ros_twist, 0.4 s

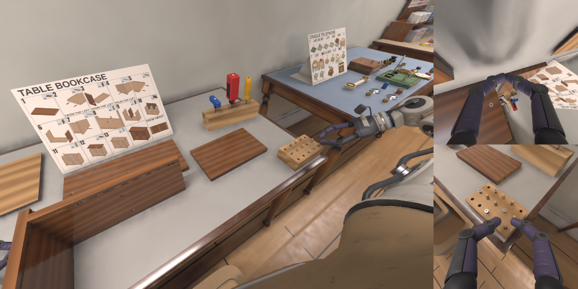R 284 -626 86, 58 51 -64, 66 -75 0, 16, tips 0 -16 146, 0 16 146. L 461 315 42, 38 -64 -67, 92 20 34, 0, tips 0 8 145, 0 -6 146. Base. Head -32 44. Camera 98 -45 508, 61 -38 -70, -53 -85 0

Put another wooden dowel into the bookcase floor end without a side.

right_twist: {linear: {x: 0.001, y: 0.001, z: -0.019}, angular: {x: 0.00, y: 0.00, z: 0.02}}
right_gripper: {position: 0.016}
right_thumb: {thumb_x: 0.000, thumb_y: 0.000, thumb_z: 0.000}
right_index: {index_x: 0.000, index_y: 0.000, index_z: 0.000}
left_twist: {linear: {x: 0.000, y: 0.000, z: 0.000}, angular: {x: 0.00, y: 0.00, z: 0.00}}
left_gripper: {position: 0.000}
left_thumb: {thumb_x: 0.000, thumb_y: 0.000, thumb_z: 0.000}
left_index: {index_x: 0.000, index_y: 0.000, index_z: 0.000}
cmd_vel: {linear: {x: 0.000, y: 0.000}, angular: {z: 0.000}}
head: {pan: 0.00, tilt: 0.00}
